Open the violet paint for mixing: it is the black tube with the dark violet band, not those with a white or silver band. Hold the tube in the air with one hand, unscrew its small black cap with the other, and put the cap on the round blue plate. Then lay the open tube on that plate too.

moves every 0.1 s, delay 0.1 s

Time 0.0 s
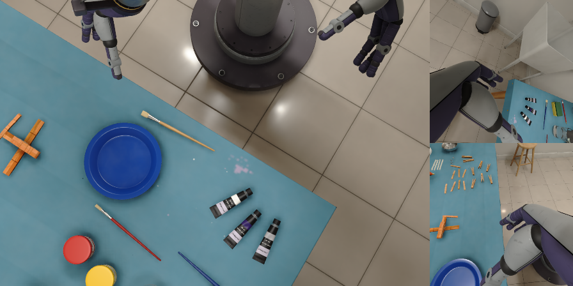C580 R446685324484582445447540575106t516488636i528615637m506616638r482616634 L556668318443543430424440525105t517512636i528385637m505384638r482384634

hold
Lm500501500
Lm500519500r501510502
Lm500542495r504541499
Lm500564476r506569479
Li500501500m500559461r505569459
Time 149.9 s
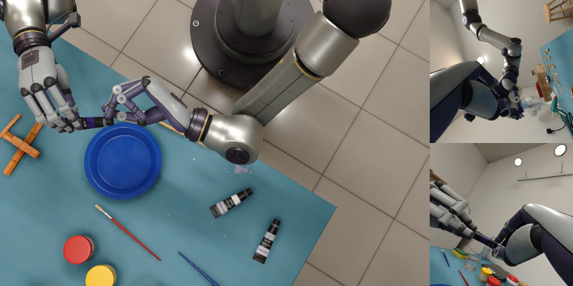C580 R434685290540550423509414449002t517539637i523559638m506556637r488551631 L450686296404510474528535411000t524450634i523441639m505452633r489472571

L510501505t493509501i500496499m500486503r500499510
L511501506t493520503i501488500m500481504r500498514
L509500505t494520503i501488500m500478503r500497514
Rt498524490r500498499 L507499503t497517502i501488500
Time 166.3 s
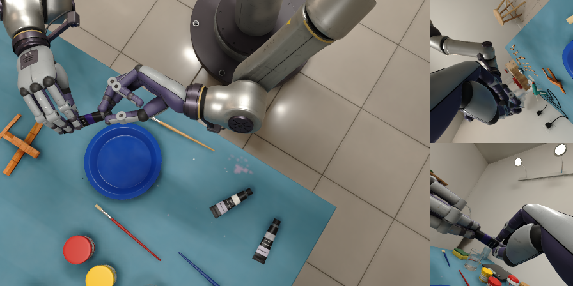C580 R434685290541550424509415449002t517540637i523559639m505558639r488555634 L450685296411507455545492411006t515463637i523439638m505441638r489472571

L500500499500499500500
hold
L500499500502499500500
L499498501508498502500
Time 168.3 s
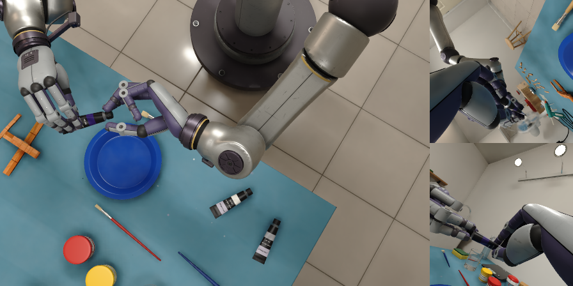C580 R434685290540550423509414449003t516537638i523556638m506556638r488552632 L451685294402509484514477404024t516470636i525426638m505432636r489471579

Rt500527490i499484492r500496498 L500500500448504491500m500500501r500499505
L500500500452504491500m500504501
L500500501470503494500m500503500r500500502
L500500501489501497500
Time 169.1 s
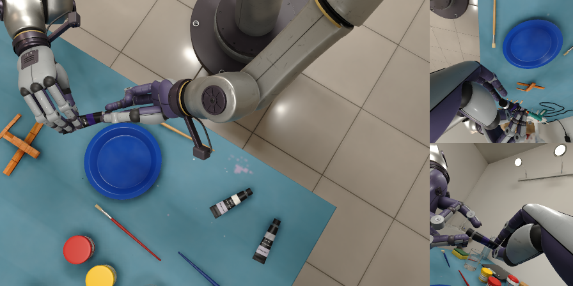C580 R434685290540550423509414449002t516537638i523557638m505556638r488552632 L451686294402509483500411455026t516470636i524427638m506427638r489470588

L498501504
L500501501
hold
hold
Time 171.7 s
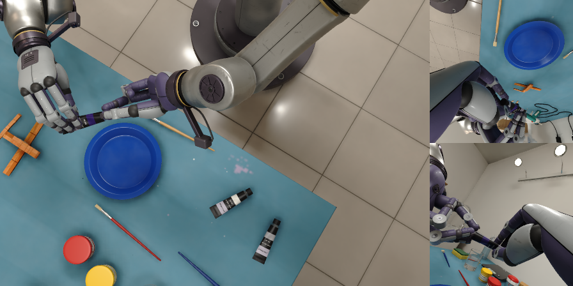C580 R434685290540550423509414449002t516537638i523557638m505556638r488553632 L450686295403510476502411455005t516463636i523437638m506445636r489472577

Li499509497r500500495
Rt501527489m500499499r500497498
hold
hold
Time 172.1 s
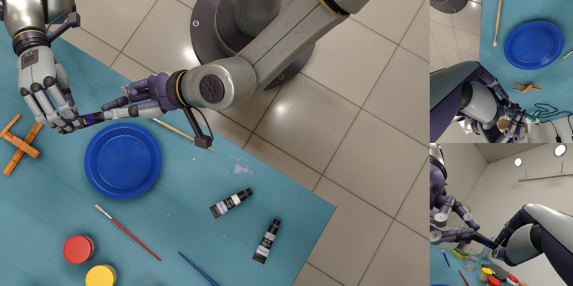C580 R434685290540550423509414449002t516538637i523557638m505556638r488553632 L450686295403510476502411455005t516463636i523437638m506445637r489473571

Lt501494498i500505498
Lt499500500i500501500m500499500
Lt500501500i500499500
Lt500501500i500498500m500498500
Lt500502500i500498500m500498500
Lt500503500i500497500m500497500
L500501500t500506500i501493499m500488500r500499507
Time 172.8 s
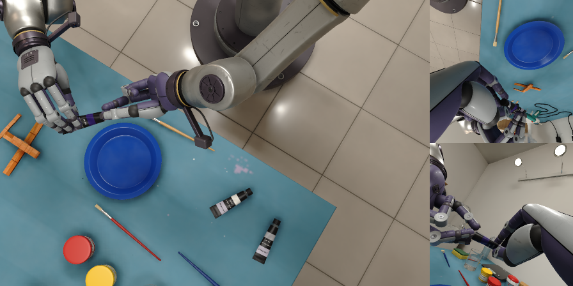C580 R434685290540550423509414449002t516538637i523557638m505557637r488553632 L450686295403510476502411455010t516465637i524435639m505443637r489473571

Lt501504500i501495499m500488501r500499510
Lt501501500r500499512
Lt501498500r500498510
Lr500498507
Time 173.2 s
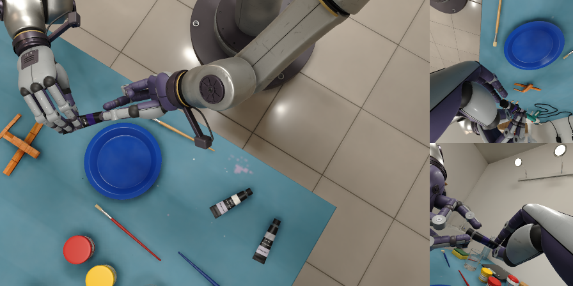C580 R434685290540550423509414449002t516538637i523557638m505557637r488553632 L450686295403510476502411455023t516469637i524429638m505430637r489472582

Lt500499500m500499500
Lr500499502
L500500499
hold
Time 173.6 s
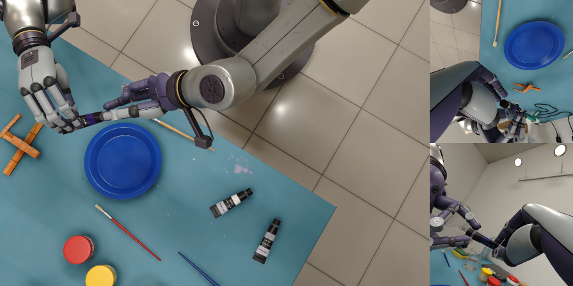C580 R434685290540550423509414449002t516538637i523557638m506557637r488553632 L450686295403510476502411455022t516468637i524429638m505429638r489470588

L500500499
Rr500497499
hold
hold
Lt500495500i500504500m500504500
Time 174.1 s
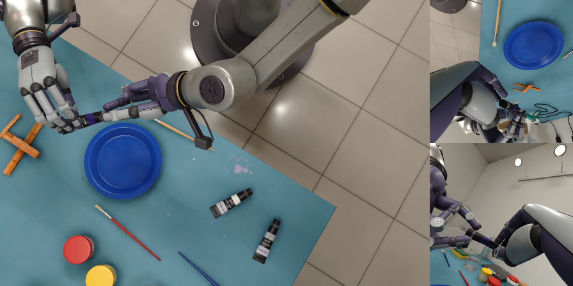C580 R434685290540550423509414449002t516538637i523557638m506557638r488554632 L450686295403510476502411455022t516468637i524429638m506429638r489469588

hold
Li500504500m500504500
Lt500496500i500504500m500504500
Lt500501500i500504500m500504500
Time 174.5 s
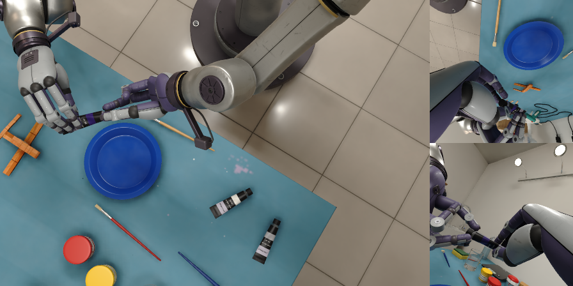C580 R434685290540550423509414449002t516538637i523557638m505557638r488554632 L450686295403510476502411455014t517464637i524433638m506433638r489469588

Li500504500m500504500
Li500505500m500504500
Li500505500m500505500
Li500499500m500505500
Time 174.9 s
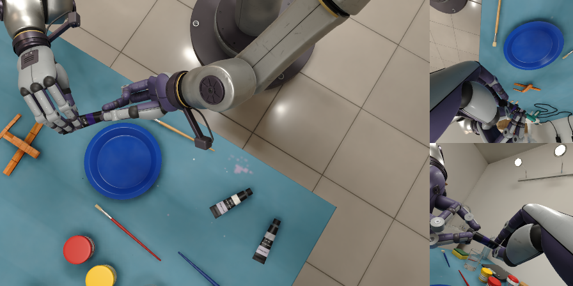C580 R434685290540550423509414449002t516538637i523557638m505557638r488554632 L450686295403510476502411455011t516465637i523438638m505438638r489469588

Lt500495499i500502499m500501499
Lt501488497i500505498m500502498r500501497
Lt501485496i499507498m500504497r500502495
Lm500506497
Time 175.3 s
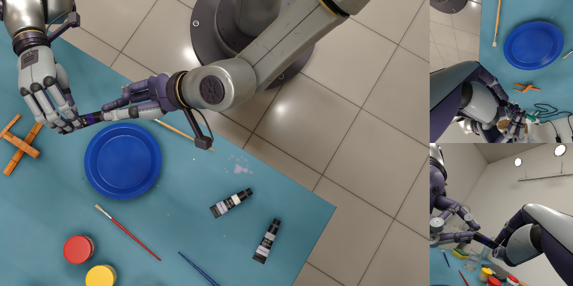C580 R434685290540550423509414449002t516538637i523557638m505557638r488554632 L450686295403510476502411455008t517463637i523439638m505439638r489470586

Li499507497r500501495
Lr500501495
Lr500501495
Li499507498m500506497r500501495
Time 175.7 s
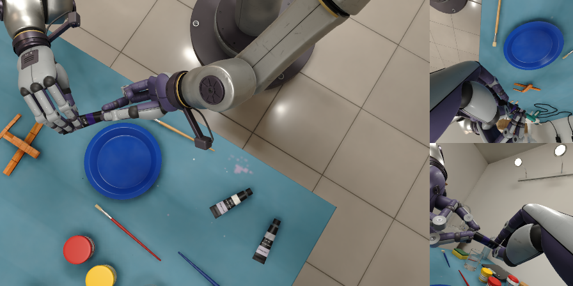C580 R434685290540550423509414449002t516538637i523557638m505557638r488554633 L450686295403510476502411455007t517463637i523439637m505439637r489472579

Lr500501495
Lr500501495
Lr500500495
hold
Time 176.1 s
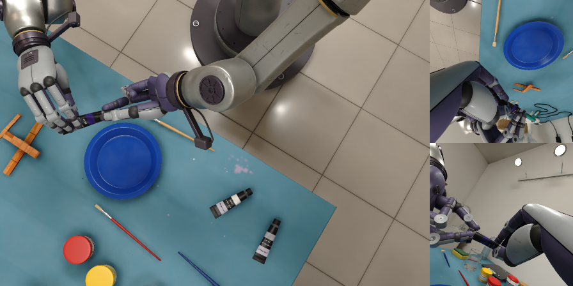C580 R434685290540550423509414449002t516538637i523557638m505557638r488554633 L450686295403510476502411455007t517463637i523439638m506440637r489473572

hold
L500500500504499501500
L500500501510498503500
L500500501524497506500
Rr501495498 L500499500534497509500
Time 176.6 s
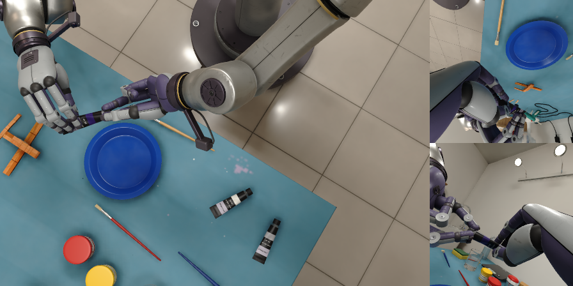C580 R434685290540550423509414449002t516538637i523557638m505557638r488554633 L450686295404510475506417445007t516463637i523439638m506440637r489473571

L501500499525498507500t501487496r500500499
Lt503485495i499508497m500507496
Lt504487496i499507497m500507497
Lt504488496
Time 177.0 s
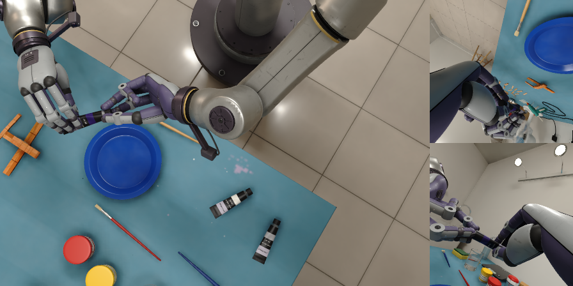C580 R434685290540550423509414449002t516539637i523558638m506557638r488554633 L450686295404510475513436424007t514463636i523439638m505439637r489473571

L500500501501500500500t505483495i499509497m500508496
L499498503505500501500t505475491i499512495m500512494
L499497505508500502500t504481494i499509497m500509496
Rt500525490r501494497 L499498503506499502500m500509495
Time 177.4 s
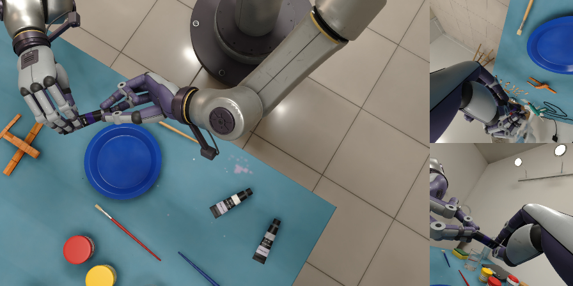C580 R434685290541550423509414449002t517539637i523558638m506557638r488555633 L450686296404510476514442420006t515462637i523440638m505439638r489473571

Lt504480493i499510496m500511494
Lt504478492i499511496m500512494
L500500501t505475490i499513495m500513493
Lt505476491i499512495m500512493
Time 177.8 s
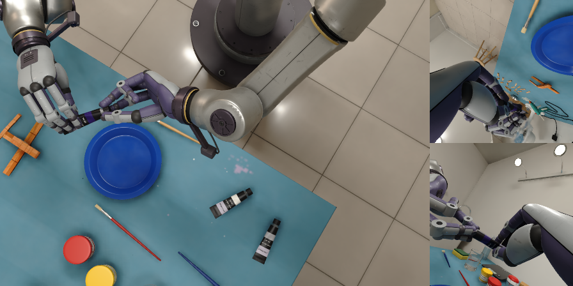C580 R434685290541550423509414449002t516539637i523558638m506557638r488555633 L450686296404510475515443419006t516462636i523440638m505439638r489473570

L500499499498501499500t504480493i499510496m500510495
L501499498493501498500t503483495i499508497m500508496
L501500499480502495500t503485495i499507497m500507496
L500500501471503493500t503486495
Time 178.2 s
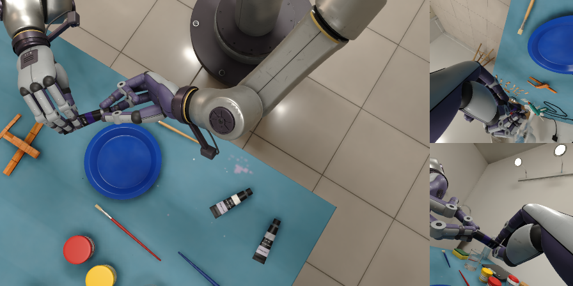C580 R434685290541550423509414449002t516539637i523558638m506557638r488554633 L450686296404510475512432428006t517463637i523439638m506440637r489473570

L500500501479502495500t502487496i499507497m500506497
L500500500492501497500t501489497
L500500500498500499500i499507498m500505498
Lt500491498m500503499
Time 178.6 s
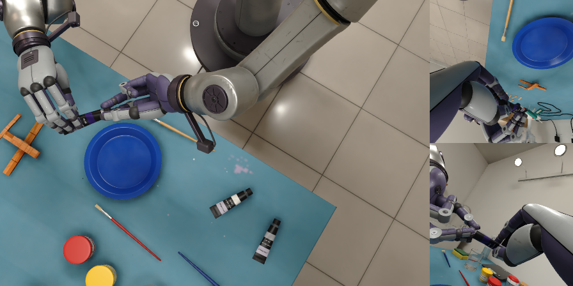C580 R434685290541550423509414449002t516539637i523558638m505557638r488554633 L450686296404510476506419442007t518463637i523438638m505440637r489473570

Lt500493498i500505498m500502499
L500500500499500500500
Rr501493496 L500501500493501498500
L500501500487502496500
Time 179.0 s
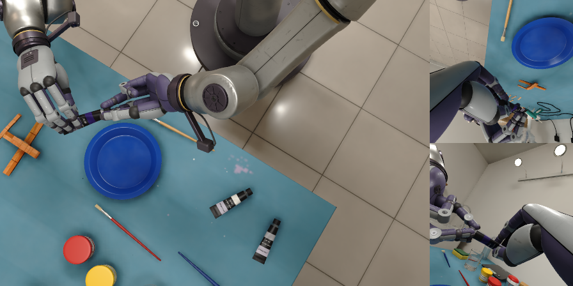C580 R434685290541550423509414449002t516539637i523558638m506557638r488554633 L450686296404510476505416446007t518463637i523438638m505440637r489473570

L500500500490501497500
L500500500t499491497i500506498m500503498
hold
hold
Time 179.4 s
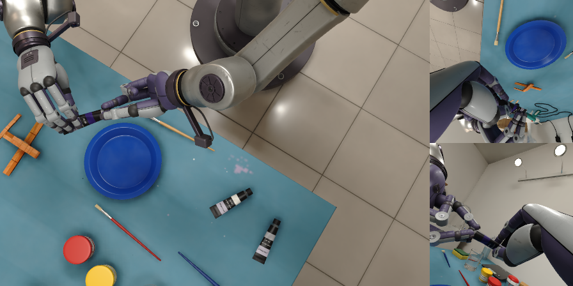C580 R434685290541550423509414449002t516538637i523557638m505557638r488554633 L450686296404510476503412453007t518463637i523439638m505440637r489473570

L501501499504500501500t499485495i499509497m500506497r500499501
L501502498508499502500t500477491i499513495m500510495
L501501498509499502500t500476491
L501500499508499502500t500482494i499510496m500508496r500500499
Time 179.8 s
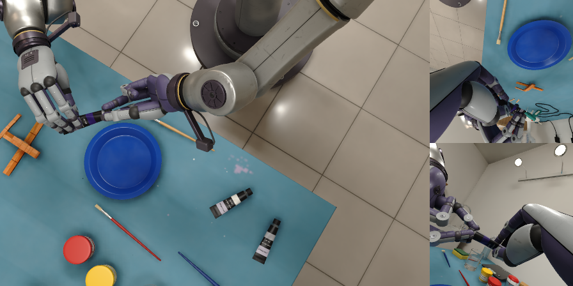C580 R434685290540550423509414449002t516538637i523557638m505557638r488554632 L450686295404510476505416446005t517462636i523439638m506440637r489472571

L501500499507499502500
L500500500505500502500
L500500500503500501500
hold
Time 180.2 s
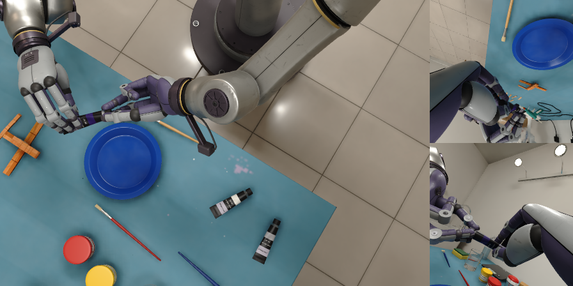C580 R434685290540550423509414449002t516538637i523557638m505557638r488553632 L450686295404510476507421439006t516462636i523439638m506440637r489472571

hold
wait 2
L500500501518498505500
L500500501536497509500
L501501500542496511500t502480493i499511496
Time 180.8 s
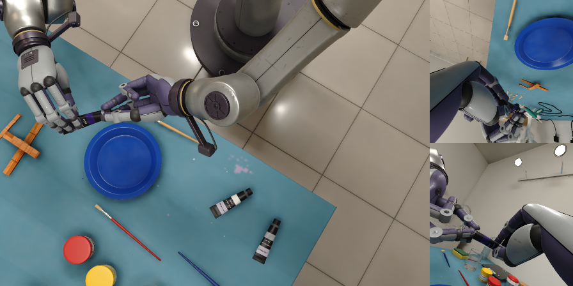C580 R434685290540550423509414449002t516538637i523557638m506557638r488553632 L450686295404510475512434426006t515463636i523439638m505440637r489472571

L500500500542496512500t504477492i499511496m500511495
L500500500541496511500t505475490i499511495m500513493
L500499500537496510500t507474490m500515492
L500499500523498507500t509474490i499510496
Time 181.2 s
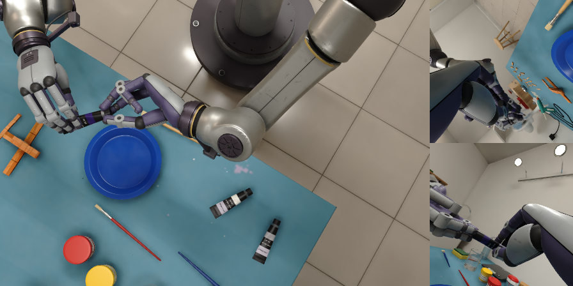C580 R434685290540550423509414449002t517539637i523558638m505557638r488554632 L450686295404511476523490403005t511462636i523443637m506438638r489472571

L501500500508499503500t511474490
hold
Lt510474490i499507497m500517491
L500500500501500501500
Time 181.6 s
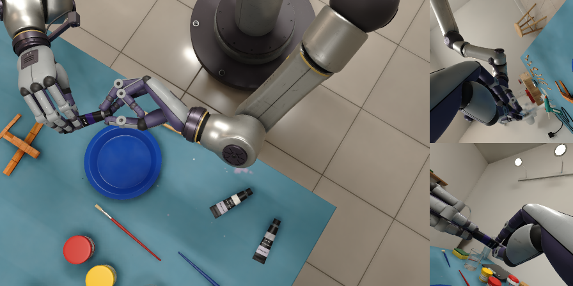C580 R434685290541550423509414449002t517539637i523558638m505557638r488554632 L450686295404510475525504403004t513462636i523444636m505438638r489472571

L500499500507500502500
L500498499514499503500
L500498499522497506500
Rr500497498 L500499500527497507500t498481492i499507497m500516491
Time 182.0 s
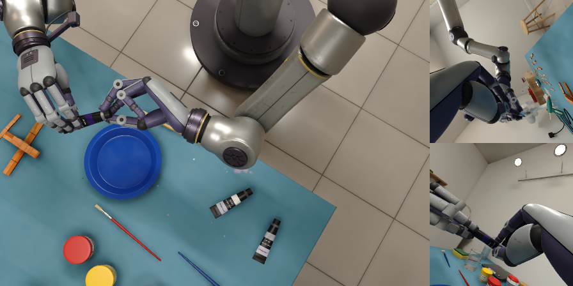C580 R434685290540550423509414449002t517539637i523559638m505557637r488551631 L450686295404510476526519405000t522456635i523447635m505440637r489472571

L500500500519498505500t497479491m500513493
Ri498480491r500499500 Li499512495m500504498
L500500499501500501500t499482492m500503499
hold
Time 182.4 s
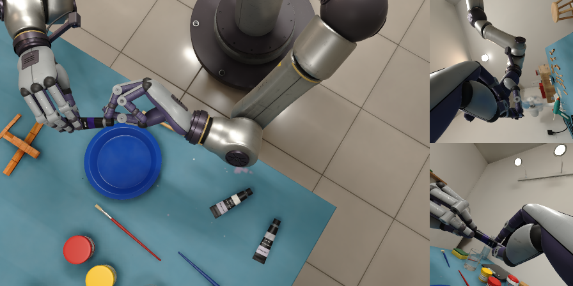C580 R434685290540550423509414449002t518539637i523560638m506556637r488551631 L450686295404510476526541413000t520453634i523442637m506450633r489472571

Lm500504498
L501500500t499483493m500504498
L506500503t499491496i499506497m500497500r500500504
L510500505t497507501i501492501m500489503r500499510
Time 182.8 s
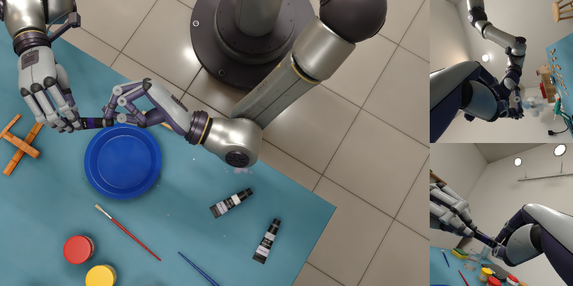C580 R434685290540550423509414449002t518539637i523560638m505556637r488551631 L450686296403510476526541413000t520452634i523442637m506450633r489472571

L511499505t497518503i501487501m500476505r500497513
Rt498524491i498479491 L509499504t497520503r500498510
L507499501t498518502i501490500m500486502r500498509
L504500499t499509500
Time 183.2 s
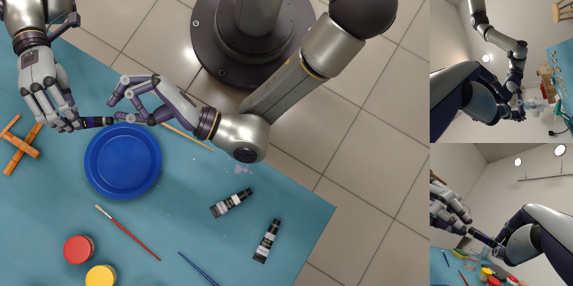C580 R434685290540550423509414449002t517539637i523558638m505557637r488553632 L455685297403509476526541413023t517468637i524430638m506428638r489470584

Lt500502500
Lt500499500r500500501
Ri499482491r501495497 Lt500498500
L500500500
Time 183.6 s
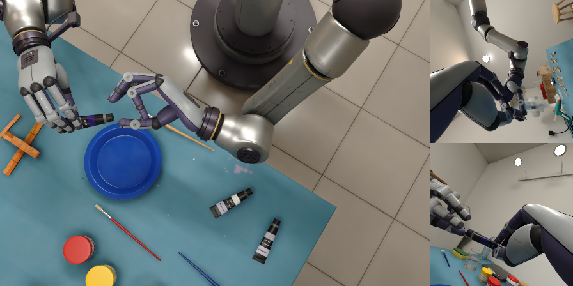C580 R434685290540550423509414449002t516538637i523558638m505557637r488553633 L455685297403509476526541413031t517473637i525425638m506425638r489469588

L499500499t500497500i500502500m500502500
L497502493500503502500t500497499m500502499r500500499
L493505489500507503500t500499500m500502500r500500499
L490505490500506503500t500497500i500502500m500502500
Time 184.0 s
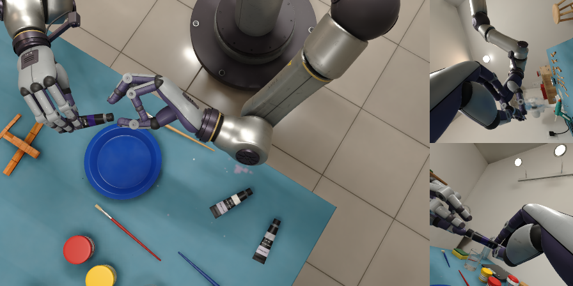C580 R434685290540550423509414449002t516538637i523558638m506557637r488553632 L454686295403508479522542412026t517470636i524427638m505427637r489469588

L489502495t500494499i500503499m500504499r500501496
L493500499t500501500i500501500m500501500r500500501
L497500500t500502500i500499500m500499500
L500500500500500500500
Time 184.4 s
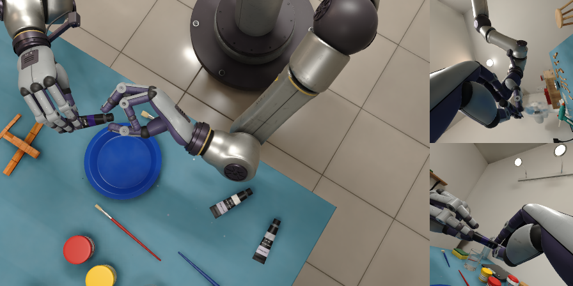C580 R434685290540550423509414449002t516538637i523558638m506557637r488553632 L451686293402506483518542411022t517468636i524429638m505429637r489470587

hold
Lt500499500i500502500m500502500
L501500499t500497500i500504500m500504500
L502499498i500504500m500504500
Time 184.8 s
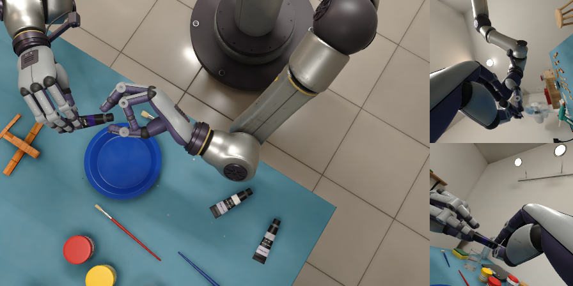C580 R434685290540550423509414449002t516538637i523558638m505557637r488553632 L451686293402506483518542411022t517468636i524430638m506430638r489469588

Lt500497500i500504500m500504500
Lt500497500i500504500m500504500
Li500504500m500504500
Lt500497500i500505500m500504500
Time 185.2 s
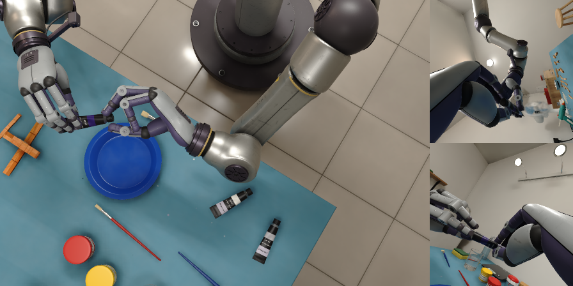C580 R434685290540550423509414449002t516538637i523558638m505557637r488553632 L451686293402506483518542411014t517465636i524434638m506435638r489469588

Rt499526490r501496498 Li500499500m500504500
Lt499497501i500499500m500504501
Lt499502500m500504500
Lm500505500
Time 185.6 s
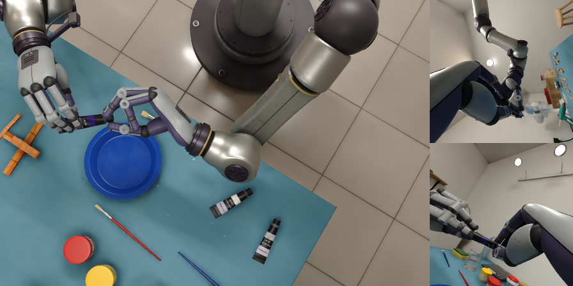C580 R434685290540550423509414449002t516538637i523558638m505557637r488553632 L451686293402506483518542411010t517463637i524434638m506439638r489469588

Lt500496499i500503499m500502499r500500499
Lt501490498i500505499m500503498r500501496
Lt501485496i499507497m500505496r500502495
Lt501488497i499507498r500501495
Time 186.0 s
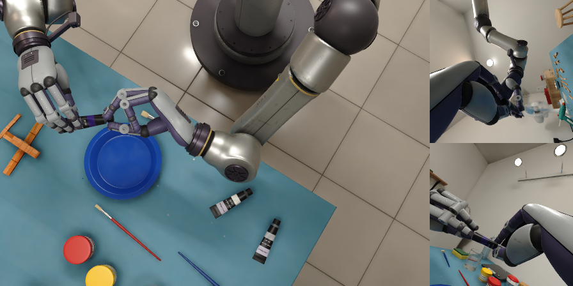C580 R434685290540550423509414449002t516538637i523558638m506557637r488553632 L451686293402506483518542411006t516461636i524435638m506441637r489470585

Lt501487496i499509497m500506497r500501495
L500500500504500501500t502484494i499511496m500507497r500501495
L500501501507500501500t502483494i499512496r500501495
L500501501509499502500t502482494i499513496m500507497r500501495
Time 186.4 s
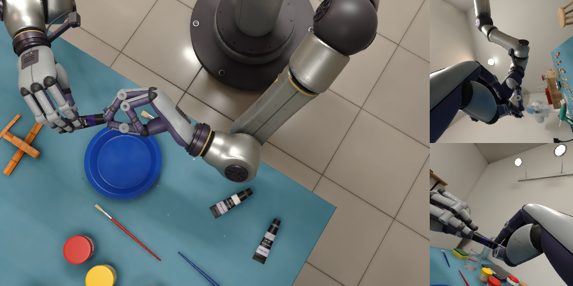C580 R434685290540550423509414449002t516538637i523558638m505557638r488554633 L451686293402506483518547413004t516460636i524435638m506443636r489471579

L500501501509499502500t502481493i499514495r500501495
L500501500509499502500r500501495
L500501501510500501500t503480493i499515495r500500495
L499501501510500501500r500500496
